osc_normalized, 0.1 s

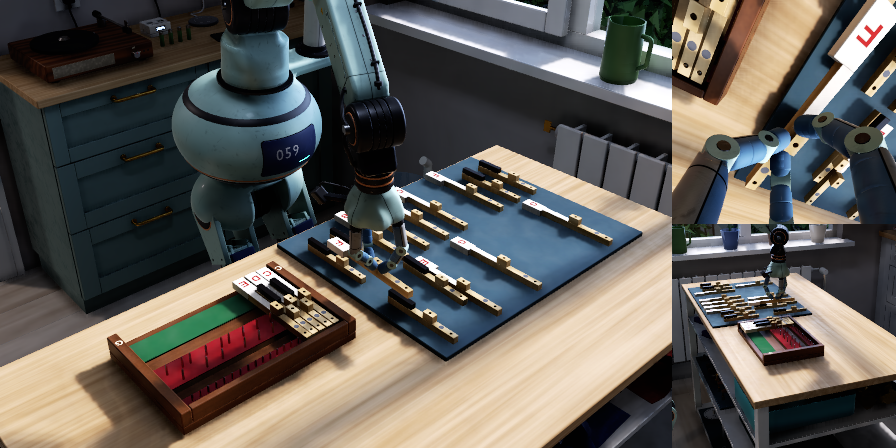R 550 -199 106, -3 4 -100, 0 100 4, 10, tips 0 -3 144, 18 8 146, -15 5 146. Base. Camera 1322 -957 837, -64 56 -52, 66 75 -1

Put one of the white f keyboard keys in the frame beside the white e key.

[-0.049, -0.133, 0.000, 0.004, 0.002, 0.001, 1.00, 0.000, 0.000, 0.000, 0.000, 0.000, 0.000, -0.002, 0.006, 0.003, 0.000, 0.000, 0.000]
